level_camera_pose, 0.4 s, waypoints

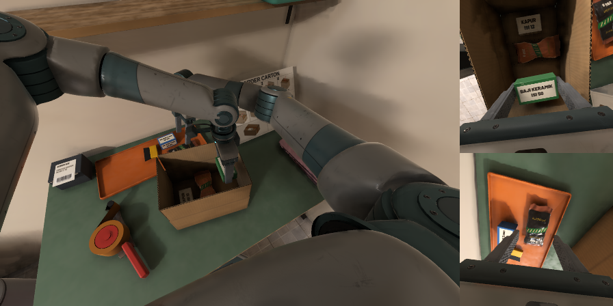R -220 577 551, -19 97 -14, 59 0 -81, 82. L -19 505 323, -1 100 0, -30 0 95, 90. Base. Head -22 52. Camera 1484, 0 79 61, 100 0 0
R445644388481597486559500419082 L495626331499600500470500595090 B500500500 E500500

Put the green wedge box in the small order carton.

L495653331499600500470500595083
